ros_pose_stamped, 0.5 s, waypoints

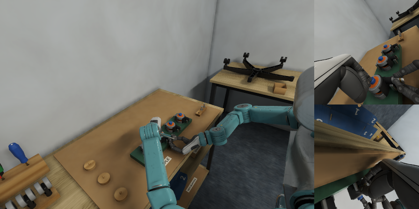R 650 50 50, 100 5 0, -5 88 -47, 1, tips 16 35 124, 21 53 125, 4 51 124. L 711 79 94, 16 -32 -93, -61 71 -35, 0, tips 21 -44 80, 17 -52 126, 6 -44 75. Base. Camera 326 536 630, 55 -65 -53, -78 -62 -4
right_pose: {position: {x: 0.6503, y: 0.0501, z: 0.0503}, orientation: {x: -0.189, y: 0.681, z: -0.152, w: 0.691}}
right_gripper: {position: 0.0015}
right_thumb: {thumb_x: 0.0156, thumb_y: 0.0354, thumb_z: 0.1244}
right_index: {index_x: 0.0208, index_y: 0.0532, index_z: 0.1246}
right_middle: {middle_x: 0.0038, middle_y: 0.0505, middle_z: 0.1240}
left_pose: {position: {x: 0.7115, y: 0.0785, z: 0.0938}, orientation: {x: -0.336, y: 0.924, z: -0.182, w: 0.020}}
left_gripper: {position: 0.0000}
left_thumb: {thumb_x: 0.0210, thumb_y: -0.0440, thumb_z: 0.0802}
left_index: {index_x: 0.0165, index_y: -0.0517, index_z: 0.1256}
left_middle: {middle_x: 0.0060, middle_y: -0.0440, middle_z: 0.0745}
base: {forward: 0.0000, left: 0.0000, turn_left: 0.000}

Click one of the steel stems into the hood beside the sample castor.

right_pose: {position: {x: 0.6646, y: 0.0464, z: 0.0487}, orientation: {x: -0.187, y: 0.682, z: -0.156, w: 0.689}}
right_gripper: {position: 0.0000}
right_thumb: {thumb_x: 0.0157, thumb_y: 0.0442, thumb_z: 0.1214}
right_index: {index_x: 0.0205, index_y: 0.0502, index_z: 0.1236}
right_middle: {middle_x: 0.0042, middle_y: 0.0484, middle_z: 0.1239}
left_pose: {position: {x: 0.7111, y: 0.0778, z: 0.0810}, orientation: {x: -0.336, y: 0.926, z: -0.173, w: 0.014}}
left_thumb: {thumb_x: 0.0211, thumb_y: -0.0441, thumb_z: 0.0798}
left_index: {index_x: 0.0165, index_y: -0.0531, index_z: 0.1257}
left_middle: {middle_x: 0.0061, middle_y: -0.0440, middle_z: 0.0744}
base: {forward: 0.0001, left: 0.0000, turn_left: 0.000}
